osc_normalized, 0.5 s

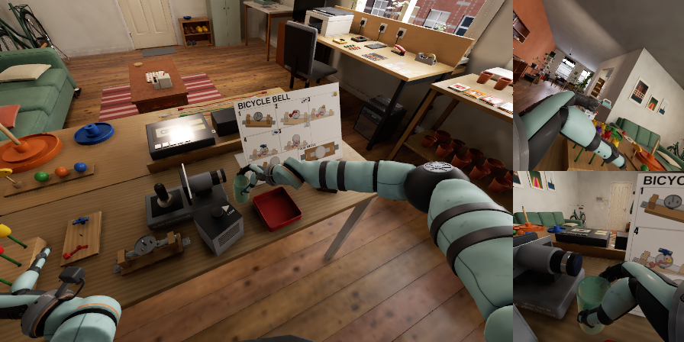R 592 -12 68, -10 65 -75, 99 17 1, 53, tips 14 6 105, 18 72 105, 3 72 105. L 329 410 209, 86 51 -9, 47 -83 -29, 81, tips 13 10 103, 18 -89 104, 3 -89 105. Base. Head -6 38. Camera 154 -9 591, 68 -8 -72, -10 -99 2

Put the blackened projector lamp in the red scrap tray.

[0.000, 0.000, 0.000, 0.000, 0.000, 0.000, -0.59, -0.006, -0.023, 0.000, 0.000, 0.032, 0.000, 0.000, 0.026, 0.000, 0.000, 0.000, 0.000, 0.000, 0.000, 0.000, -1.00, 0.000, 0.000, 0.000, 0.000, 0.000, 0.000, 0.000, 0.000, 0.000, 0.000, 0.000, 0.000, 0.000, 0.000]
